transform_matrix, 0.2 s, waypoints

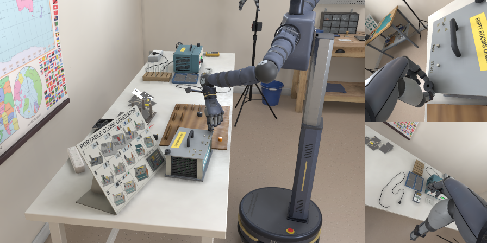R 362 -411 545, 0 0 -100, 100 0 0, 96, tips 15 -12 123, 21 106 124, 4 106 125, -13 107 122, -28 104 102. L 345 549 134, 0 0 -100, 56 -83 0, 10, tips 15 -28 124, 15 -63 125, 7 -43 74, -10 -40 66, -21 -40 59. Base. Camera -57 2094 909, 30 -86 -42, -94 -33 0
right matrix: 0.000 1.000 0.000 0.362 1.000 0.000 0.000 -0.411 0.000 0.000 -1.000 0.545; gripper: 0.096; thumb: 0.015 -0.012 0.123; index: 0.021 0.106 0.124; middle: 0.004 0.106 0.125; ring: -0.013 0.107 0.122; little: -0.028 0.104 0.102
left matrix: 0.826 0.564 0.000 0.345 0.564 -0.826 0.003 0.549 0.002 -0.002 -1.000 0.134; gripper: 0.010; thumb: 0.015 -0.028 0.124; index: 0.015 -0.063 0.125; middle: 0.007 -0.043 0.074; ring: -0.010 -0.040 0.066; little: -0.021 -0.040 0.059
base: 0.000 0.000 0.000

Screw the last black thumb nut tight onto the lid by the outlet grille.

right matrix: 0.000 1.000 0.000 0.361 1.000 0.000 0.000 -0.411 0.000 0.000 -1.000 0.545
left matrix: 0.840 0.542 0.001 0.345 0.542 -0.840 0.003 0.549 0.002 -0.002 -1.000 0.135; gripper: 0.000; thumb: 0.016 -0.042 0.120; index: 0.017 -0.051 0.122; middle: 0.007 -0.043 0.071; ring: -0.010 -0.040 0.063; little: -0.021 -0.040 0.056
